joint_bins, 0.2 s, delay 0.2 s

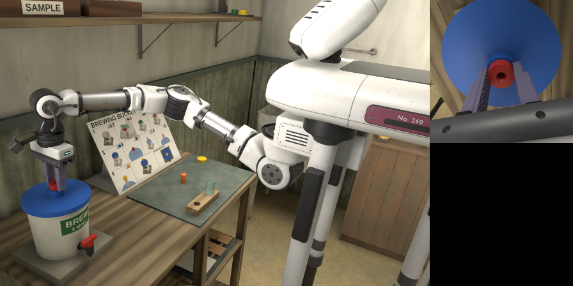R joints 3 109 -92 73 -71 93 -23, 739 342 233, 0 1 -100, 100 4 0, 32. Torso joints 631. Base. Camera -4 817 722, 45 -80 -39, -85 -51 8

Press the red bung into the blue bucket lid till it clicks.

128 128 128 128 128 128 128 121 128 128 128 128
